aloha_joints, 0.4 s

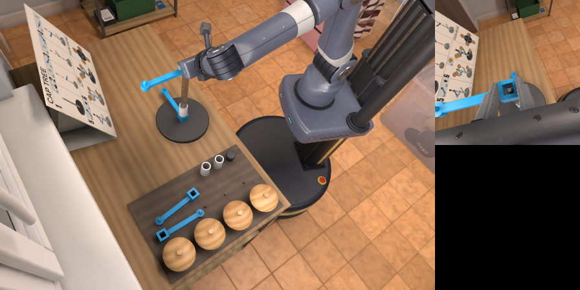R joints -18 31 78 133 -74 100, 569 2 305, 27 -66 -71, -92 -39 1, 29. Torso joints 457. Base. Camera 707 644 1005, -21 -45 -87, -97 20 13
[-0.317, 0.545, 1.353, 2.315, -1.291, 1.749, 0.26, 0.457, 0.000, 0.000, 0.000]

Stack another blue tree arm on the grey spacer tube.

[-0.318, 0.630, 1.441, 2.270, -1.176, 1.887, 0.17, 0.457, 0.000, 0.000, -0.001]
